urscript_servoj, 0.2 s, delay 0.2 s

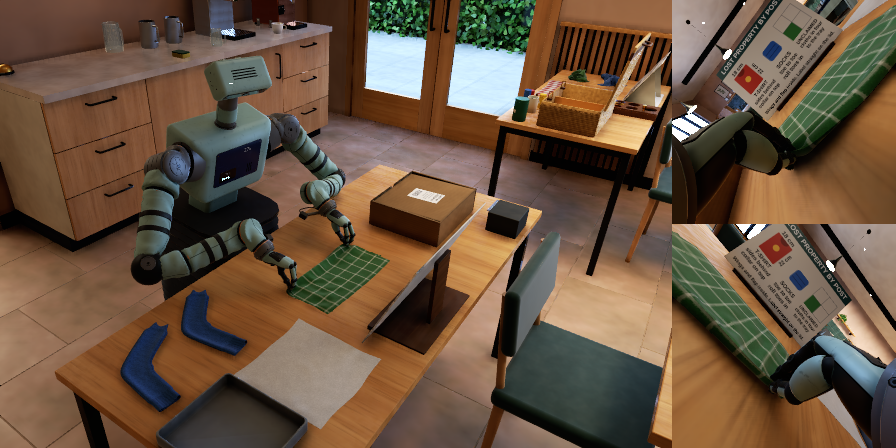R joints 42 50 -51 131 26 -92 95, 498 -128 22, 35 3 -94, 93 14 35, 0, tips 12 29 104, 17 38 104, 3 39 105. L joints 28 42 -40 136 22 -103 93, 468 160 22, 34 3 -94, -94 -1 -34, 0, tips 13 -35 103, 18 -43 105, 3 -40 103. Torso joints 144. Base. Camera 1395 -1038 968, -55 67 -50, 77 64 2
servoj([0.7349, 0.8647, -0.8858, 2.2780, 0.4487, -1.6024, 1.6644]) # right
rq_move(255) # right
set_thumb([0.012, 0.029, 0.104]) # right
set_index([0.017, 0.038, 0.104]) # right
set_middle([0.003, 0.039, 0.105]) # right
servoj([0.4941, 0.7360, -0.7021, 2.3746, 0.3860, -1.8025, 1.6240]) # left
rq_move(255) # left
set_thumb([0.013, -0.035, 0.103]) # left
set_index([0.018, -0.043, 0.105]) # left
set_middle([0.003, -0.040, 0.103]) # left
set_torso([0.144])
set_base([0.000, 0.000, 0.0000])

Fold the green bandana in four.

rq_move(184) # right
set_thumb([0.009, 0.016, 0.104]) # right
set_index([0.017, 0.050, 0.108]) # right
set_middle([0.004, 0.054, 0.105]) # right
set_thumb([0.018, -0.067, 0.084]) # left
set_index([0.016, -0.021, 0.092]) # left
set_middle([0.004, -0.033, 0.099]) # left
set_base([0.000, 0.000, -0.0003])
